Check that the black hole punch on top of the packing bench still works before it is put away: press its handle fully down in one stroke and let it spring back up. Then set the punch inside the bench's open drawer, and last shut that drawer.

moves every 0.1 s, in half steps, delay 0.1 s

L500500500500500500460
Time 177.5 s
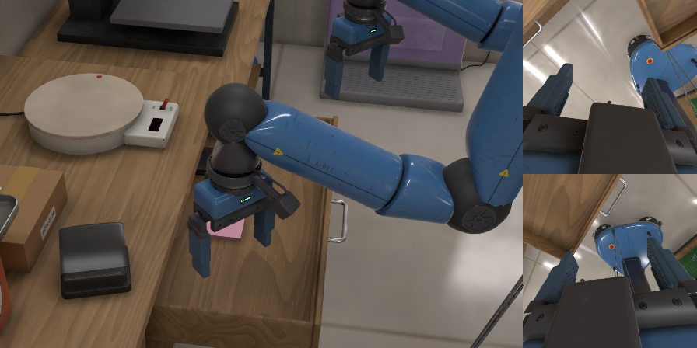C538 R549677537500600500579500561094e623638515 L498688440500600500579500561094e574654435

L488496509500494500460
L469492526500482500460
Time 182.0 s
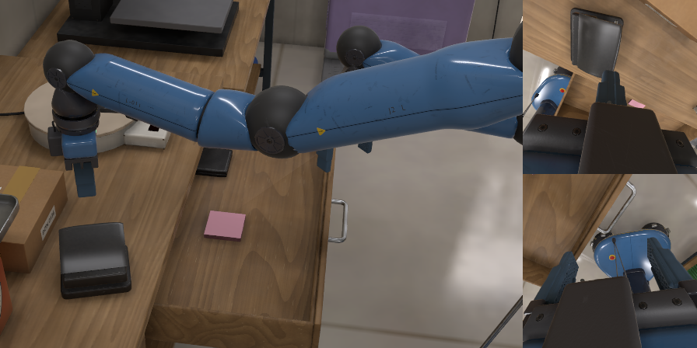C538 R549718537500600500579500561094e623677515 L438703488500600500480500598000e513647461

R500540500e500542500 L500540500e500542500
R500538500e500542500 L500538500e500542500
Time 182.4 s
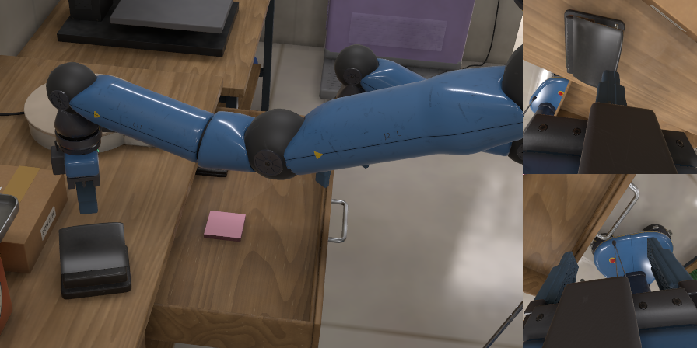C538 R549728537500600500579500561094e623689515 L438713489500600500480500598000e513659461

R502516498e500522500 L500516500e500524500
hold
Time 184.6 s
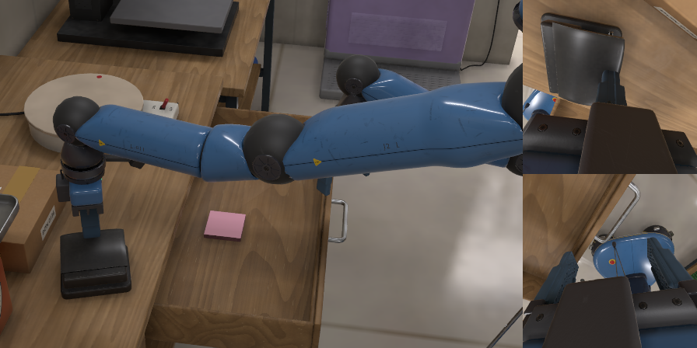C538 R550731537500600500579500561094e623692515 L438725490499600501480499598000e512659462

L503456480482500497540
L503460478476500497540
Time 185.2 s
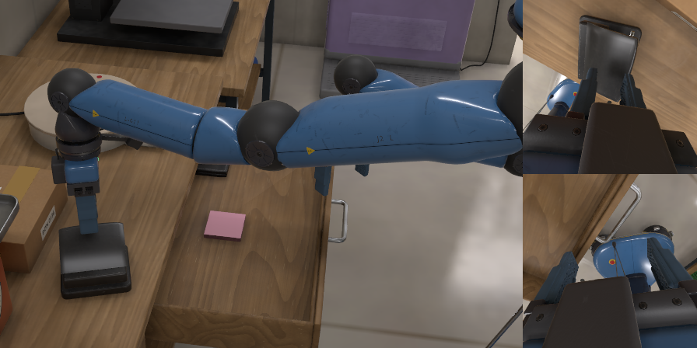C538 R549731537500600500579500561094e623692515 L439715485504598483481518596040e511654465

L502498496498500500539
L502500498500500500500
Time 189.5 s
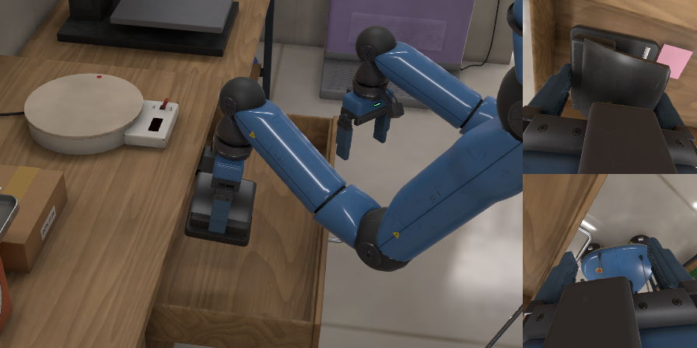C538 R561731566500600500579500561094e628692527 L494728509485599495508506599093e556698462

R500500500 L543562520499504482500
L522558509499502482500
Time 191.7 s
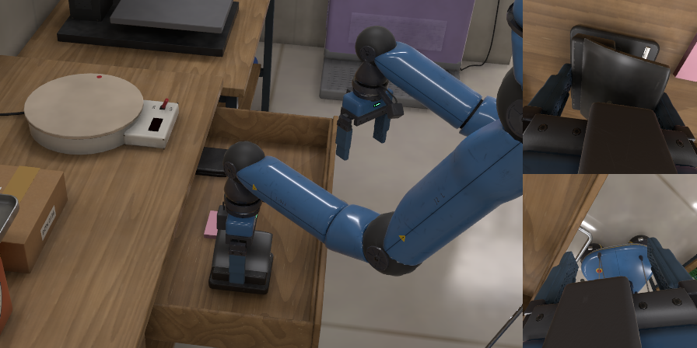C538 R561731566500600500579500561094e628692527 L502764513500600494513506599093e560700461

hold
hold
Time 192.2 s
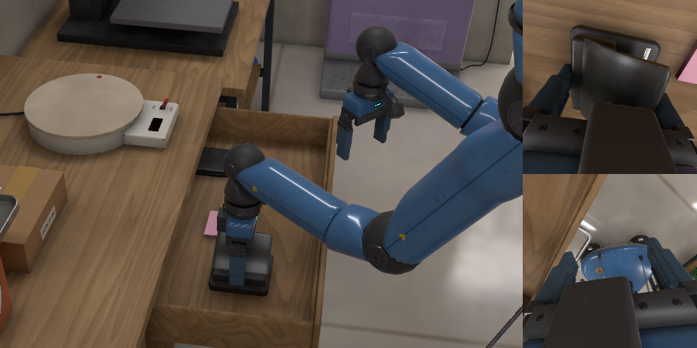C538 R562731566500600500579500561094e628692527 L502765513499600493513507599092e559700462

L500500498498500500500
L498486494488500501500
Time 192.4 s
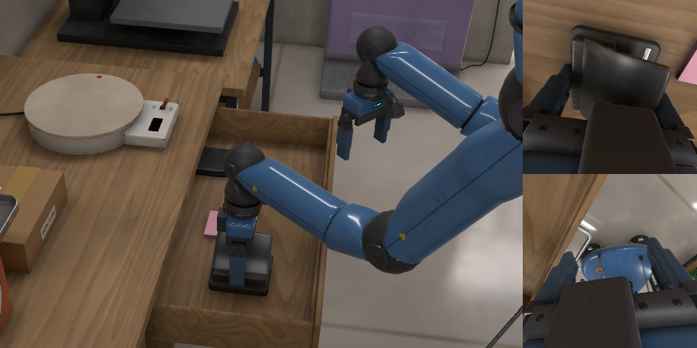C538 R562731566500600500579500561094e628692527 L502765513499600493513507599094e559700462

L498468498484500503500
L502458504488500503500
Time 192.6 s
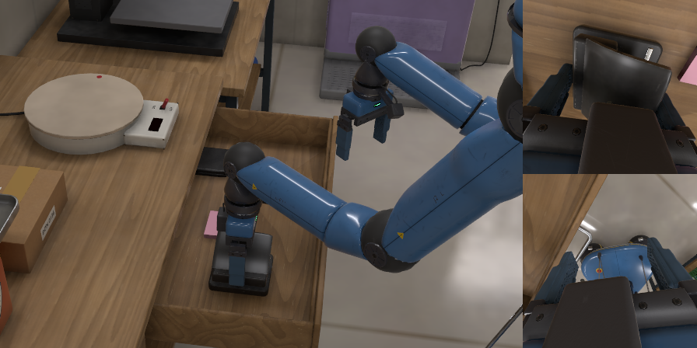C538 R561731566500600500579500561094e628692527 L501764512499599489513511599094e559699463

L504444510494500502500
L503424514
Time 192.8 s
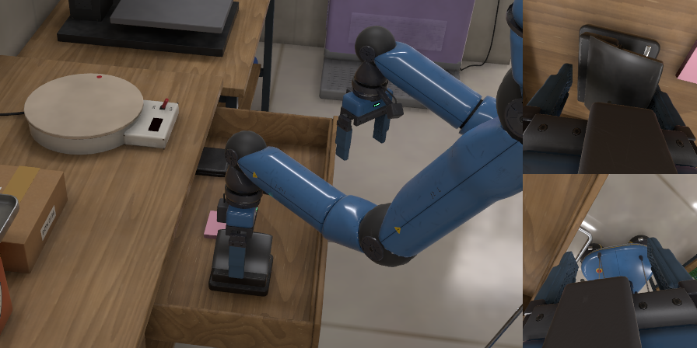C538 R561731566500600500579500561094e628692527 L502758513498599483513517598094e558698466

L511414515504500502460
L530420509510502508460
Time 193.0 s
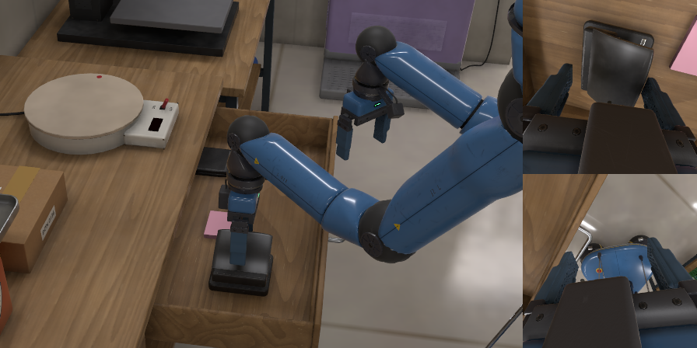C538 R562731566500600500579500561094e628692527 L502749515497599484512517598094e559698466

L556442503511502513460
L584474500509500510460
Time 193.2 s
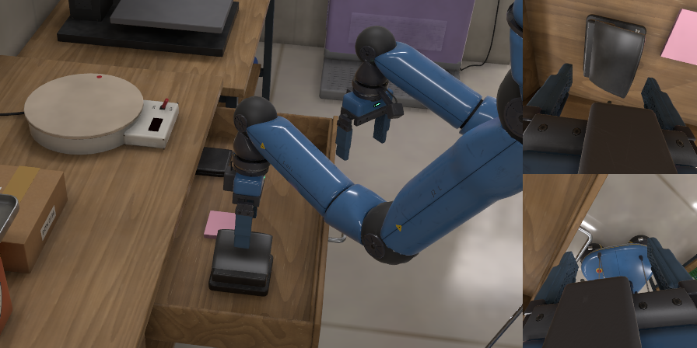C538 R561731566500600500579500561094e628692527 L504742516494599487513514598092e561699465

L600496499508500506460
L604502499508500506460
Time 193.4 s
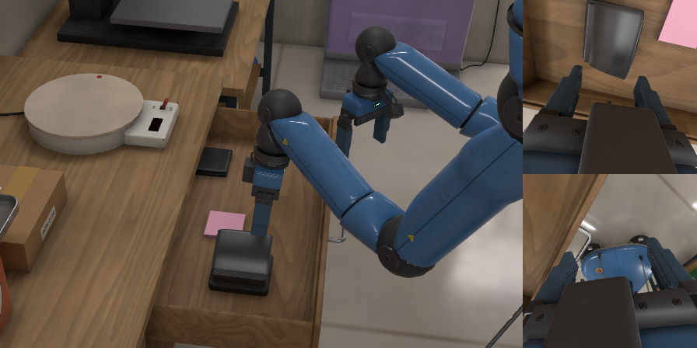C538 R561731566500600500579500561094e628692527 L513739516489599491512510599063e567702461

L604504499508500506460
L604504499508502506460
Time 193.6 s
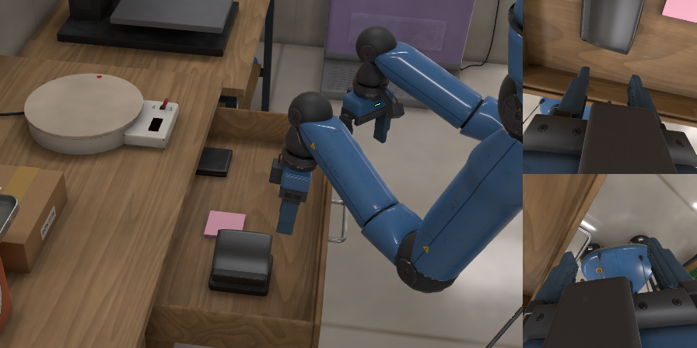C538 R562731566500600500579500561094e628692527 L525739516487599494512508599044e574705456

L600512499508502506470
L596526499510500506500
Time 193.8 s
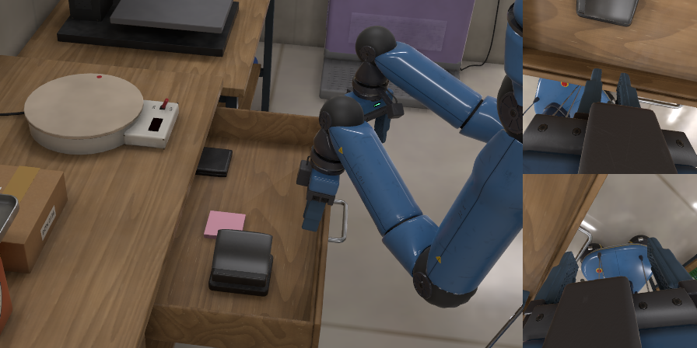C538 R561731566500600500579500561094e628692527 L536739516484599497512505599015e580707451

L574552500508500504500
L536582500
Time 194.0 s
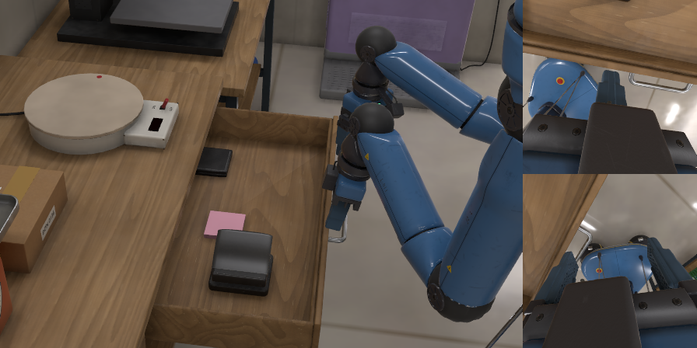C538 R562731566500600500579500561094e628692527 L547741516481598500512502599000e585708445

L510590500502500500500
L498576500
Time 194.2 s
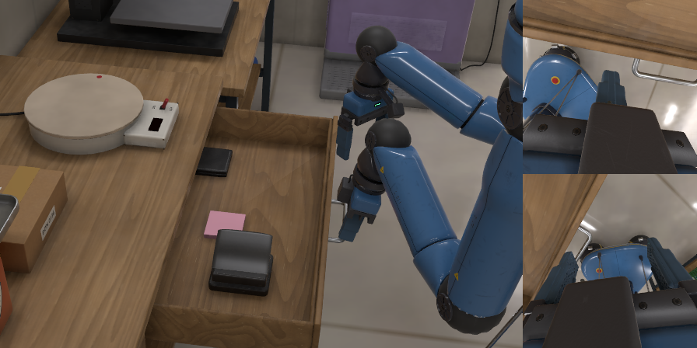C538 R562731566500600500579500561094e628692527 L551750516480598501512501599000e586709441

L496550500
L498520500
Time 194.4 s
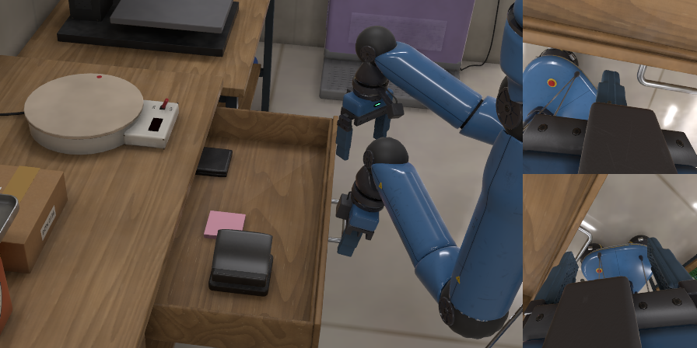C538 R561731566500600500579500561094e628692527 L551759516480598502512501599000e587709439

hold
hold
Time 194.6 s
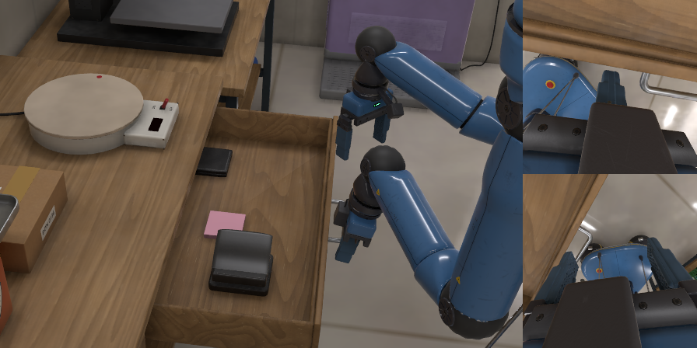C538 R561731566500600500579500561094e628692527 L551761516480598502512501599000e587709439

L500500500
hold
hold
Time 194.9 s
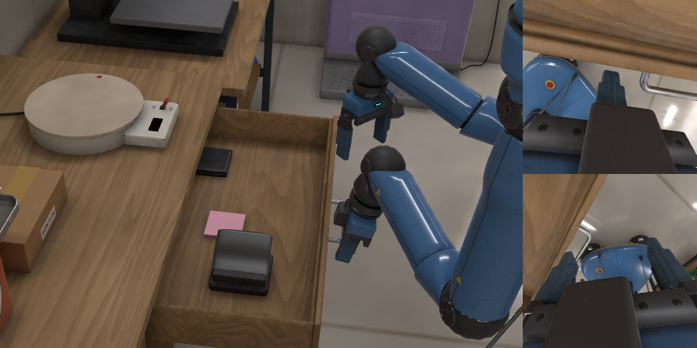C538 R562731566500600500579500561094e628692527 L551761516480598502512500599000e587709439

L502500498
hold
hold
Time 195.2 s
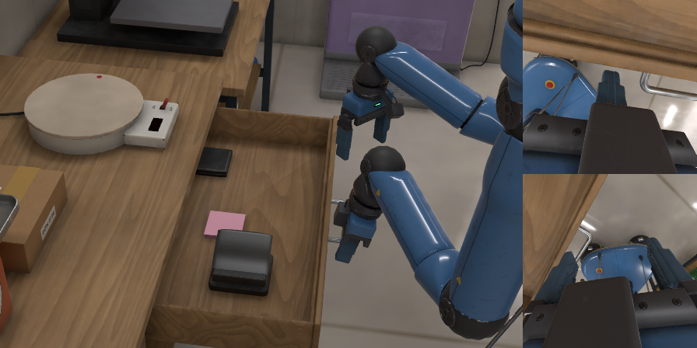C538 R562731566500600500579500561094e628692527 L551761516480598502512500599000e587709439

hold
L482500503502500502500
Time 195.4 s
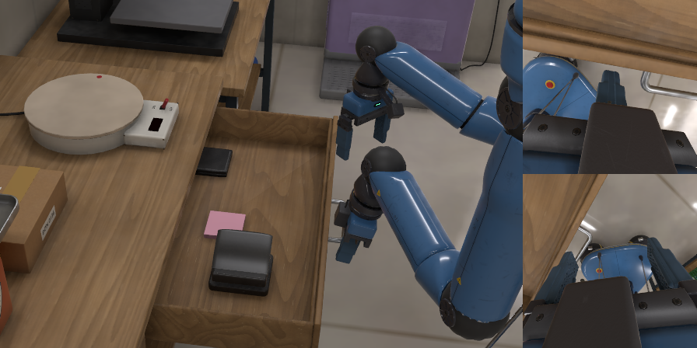C538 R562731566500600500579500561094e628692527 L551761516480598502512500599000e587709439

L464500508
L454500508500500502500
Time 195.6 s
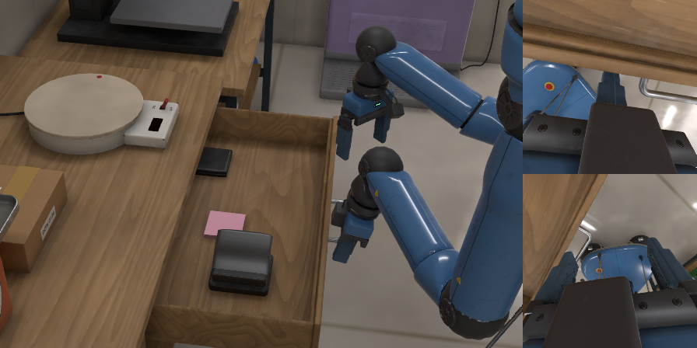C538 R562731566500600500579500561094e628692527 L548761516479598503513500599000e587709439

L448500507500500506500
L427502508503500518500
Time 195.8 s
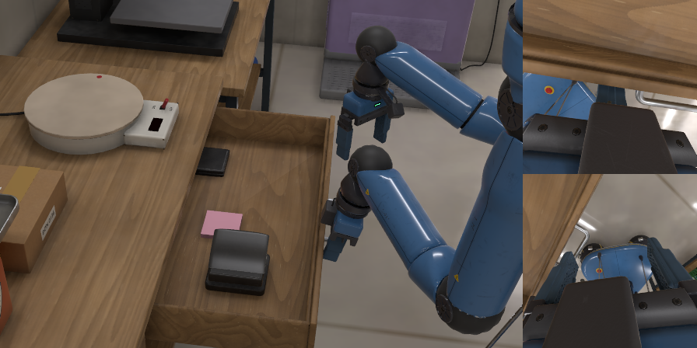C538 R562731566500600500579500561094e628692527 L543761517478598503513500599000e586709441

L409502512505500526500
L401502513505500528500
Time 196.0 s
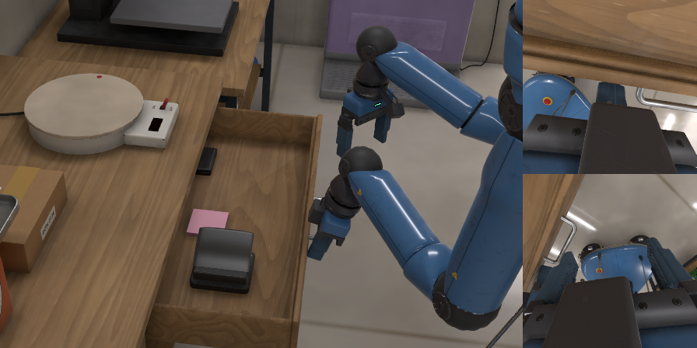C538 R562731566500600500579500561094e628692527 L535762518470595504513500599000e585709443

L399502513505500530500
L401502513503500530500
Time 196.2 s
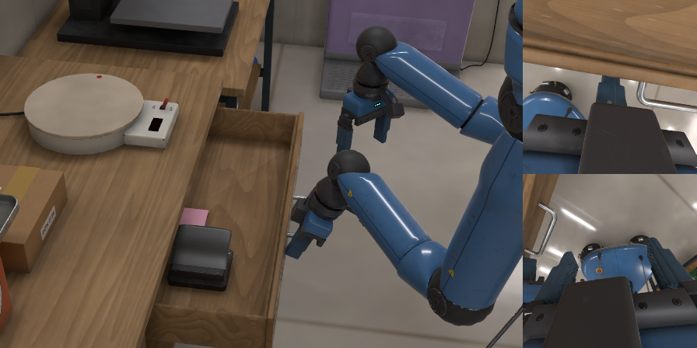C538 R562731566500600500579500561094e628692527 L524762520460592506513499599000e583708445

L401500513503500530500
L401500513505500530500
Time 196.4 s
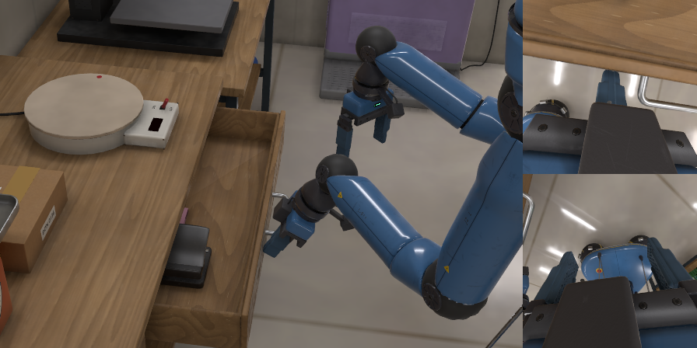C538 R562731566500600500579500561094e628692527 L513762521450586506513500599000e581708447

L401500513505500530500
L401500513505500528500
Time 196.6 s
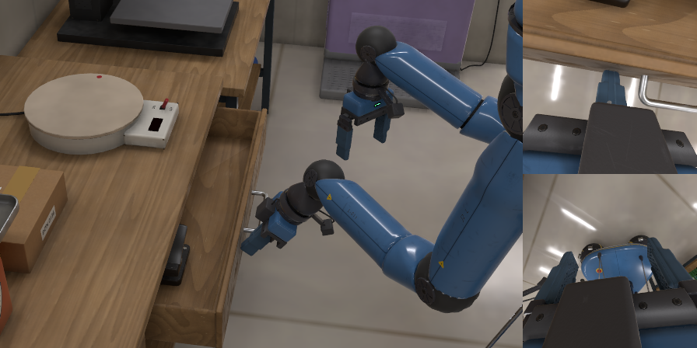C538 R562731566500600500579500561094e628692527 L501763523440580507513500599000e579707450

L403500513505500524500
L411500512503500514500
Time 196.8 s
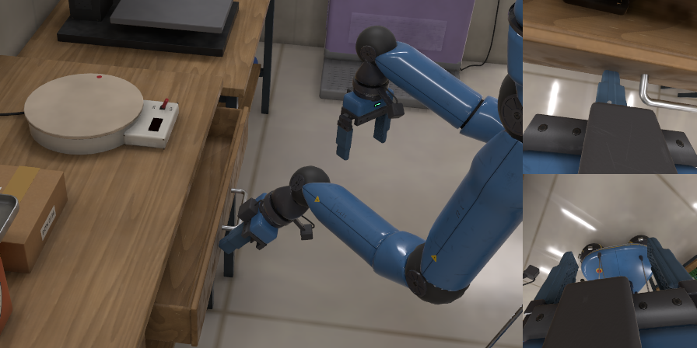C538 R562731566500600500579500561094e628692527 L490763524432573509513500599000e576706453

L423498510
L444498507
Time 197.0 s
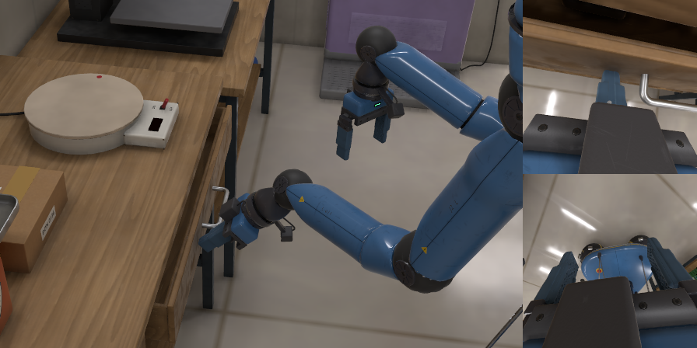C538 R562731566500600500579500561094e628692527 L481763525429570509513499599000e571704457

L460498506
L474500503
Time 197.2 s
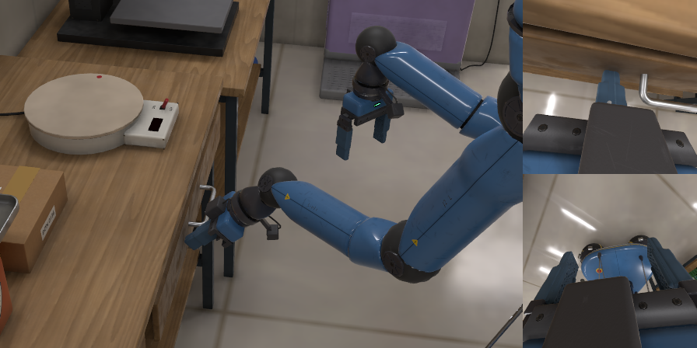C538 R561731566500600500579500561094e628692527 L475763526430570509513499599000e567702460

L480500503
L484500501
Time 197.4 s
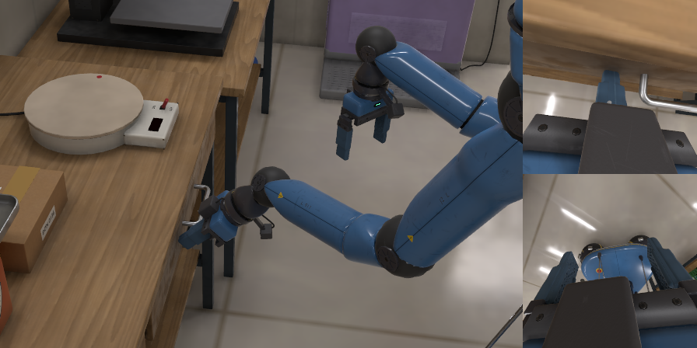C538 R562731566500600500579500561094e628692527 L473763526430570509513499599000e565701462

L488500501
L488500501
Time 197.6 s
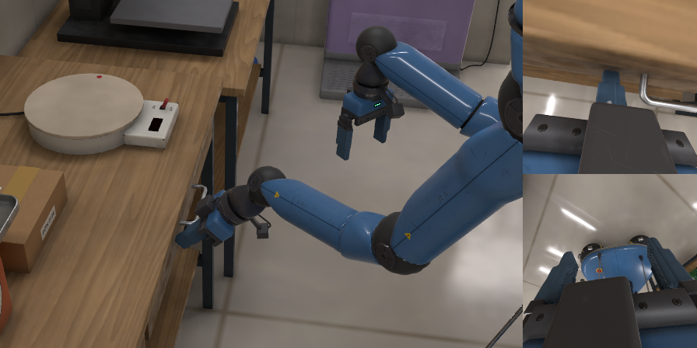C538 R562731566500600500579500561094e628692527 L471763527430570509513499599000e563701463

L488498501
L486498501
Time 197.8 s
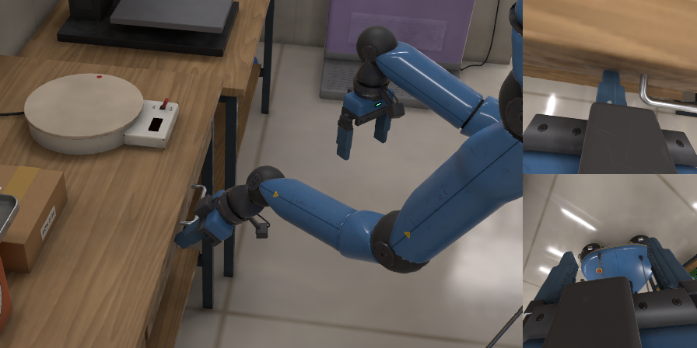C538 R562731566500600500579500561094e628692527 L471763527430571509513500599000e563700463

hold
L488498501500500502500
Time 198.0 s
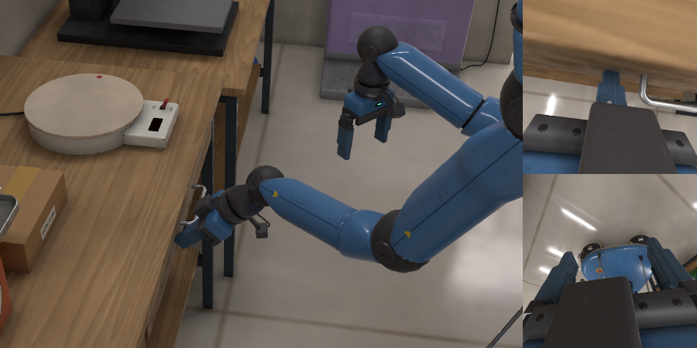C538 R562731566500600500579500561094e628692527 L471763527430571509513500599000e563700463

R498500500
L492498502
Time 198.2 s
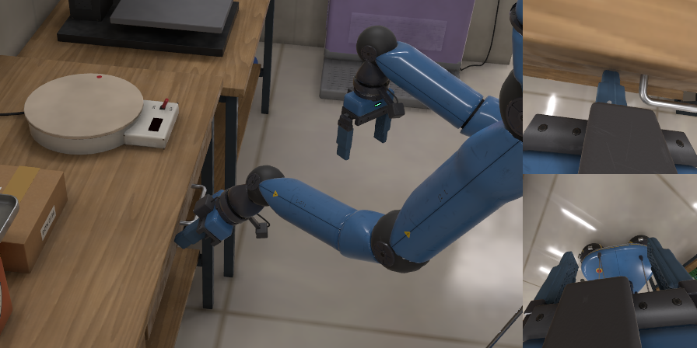C538 R562731566500600500579500561094e628692527 L471763527430571509513500599000e563700463

L512492499
L538486494500500502540
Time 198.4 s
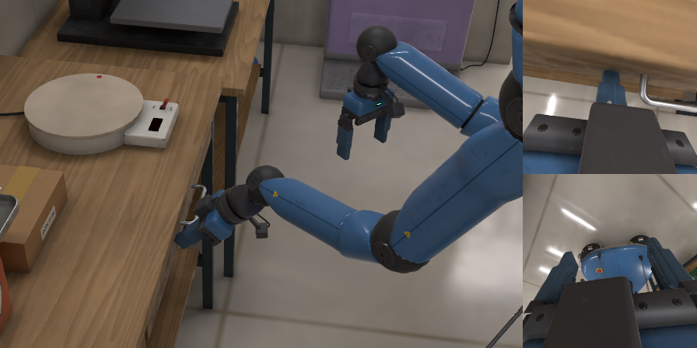C538 R561731566500600500579500561094e628692527 L472762527430570509513500599000e564701463

L571484489500500500540
R502498498 L585478488500500500540
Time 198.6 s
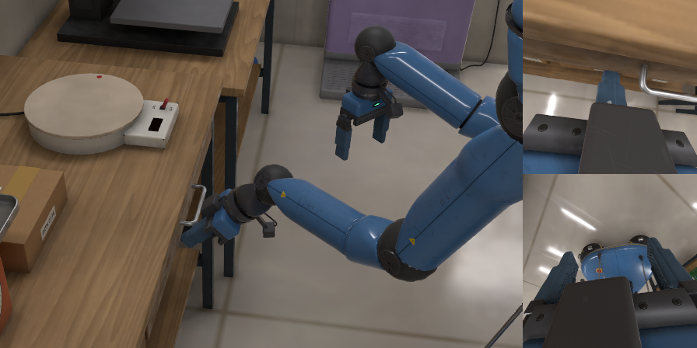C538 R561731566500600500579500561094e628692527 L476761526430571509513500599000e566702461

L585478488500500500540
L575482492500500500540
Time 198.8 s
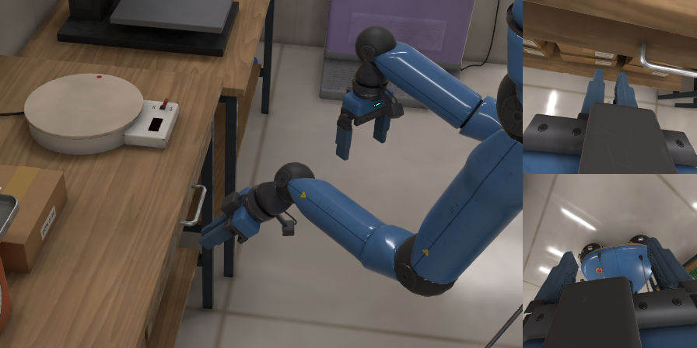C538 R562731566500600500579500561094e628692527 L486758524430571509513500599024e572705456

L552490493500500500540
L530494493500500500540
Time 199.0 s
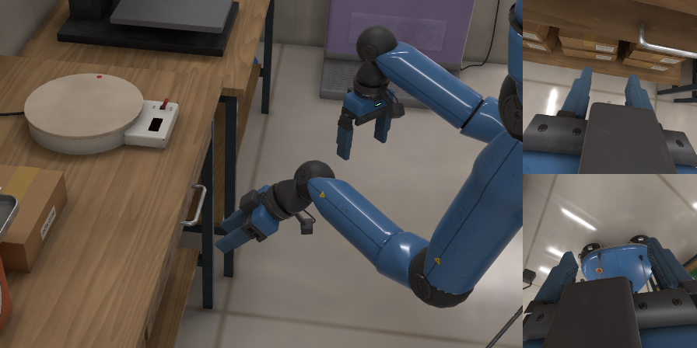C538 R562731566500600500579500561094e628692527 L494756524430570510513500599053e577707452

L514498497500500500533
R500500500 L506498500
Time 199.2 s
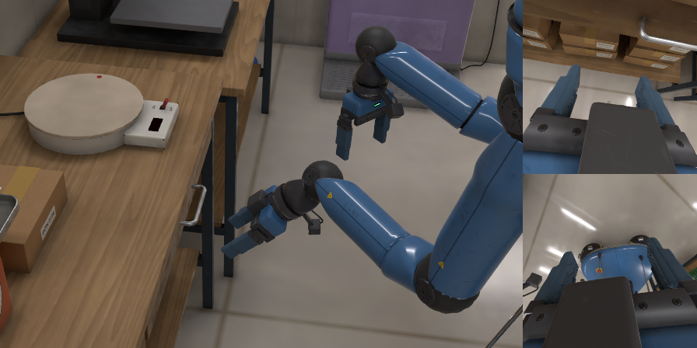C538 R561731566500600500579500561094e628692527 L496756523430570510513499599089e579707449

L502500500
hold
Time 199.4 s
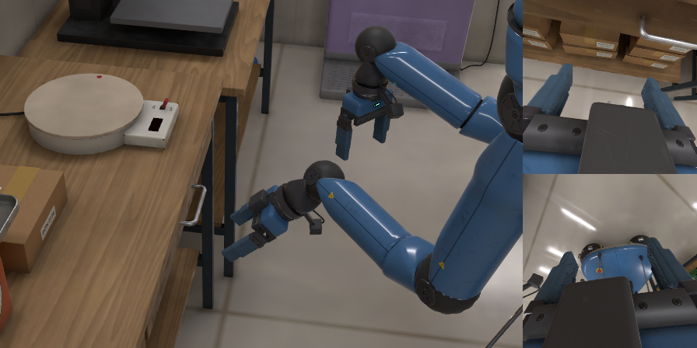C538 R561731566500600500579500561094e628692527 L496756523430570510513499599093e579707449

hold
hold
